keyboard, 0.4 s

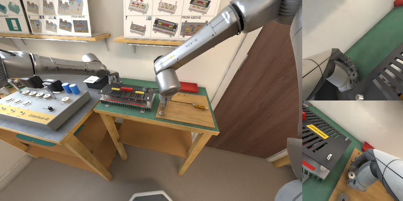R 69 394 419, 0 100 0, 23 0 97, 18, tips 16 35 134, 26 69 135, 6 69 135, -11 47 60. L -260 403 636, 0 100 0, -39 0 -92, 21, tips 16 -32 134, 26 -70 136, 7 -69 135, -11 -46 60. Base. Head -5 41. Camera 421, 0 65 76, 100 0 0

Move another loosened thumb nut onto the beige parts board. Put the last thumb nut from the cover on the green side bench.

R> z4 thumb 0 -7 3 index 1 5 1 middle 0 4 1 L> z10 thumb -1 6 0 index 0 -6 0 middle 0 -6 0 ring 0 1 3
